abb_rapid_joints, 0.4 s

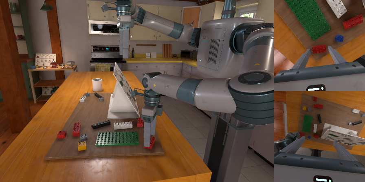R joints 107 12 -88 85 -74 97 -106, 603 15 1347, 0 0 -100, 0 -100 0, 128. L joints 67 46 -87 116 70 -85 39, 513 226 1006, 0 0 -100, -52 -86 0, 81. Torso joints 916. Base. Camera 702 809 1430, -20 -93 -32, -98 20 3
T_ROB_R: MoveAbsJ [107.2,12.2,-87.7,85.1,-73.8,97.2,-105.6], vmax, fine, tool0;
T_ROB_R: g_MoveTo 128.0;
T_ROB_L: MoveAbsJ [67.2,46.5,-86.9,115.9,69.9,-84.8,38.7], vmax, fine, tool0;
T_ROB_L: g_MoveTo 81.4;
Set_torso [915.6];
Set_base [0.0,0.0,0.0];

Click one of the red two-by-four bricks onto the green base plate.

T_ROB_L: MoveAbsJ [65.9,46.4,-87.3,115.0,68.7,-83.5,38.0], vmax, fine, tool0;
T_ROB_L: g_MoveTo 41.4;
Set_base [0.1,0.2,0.0];
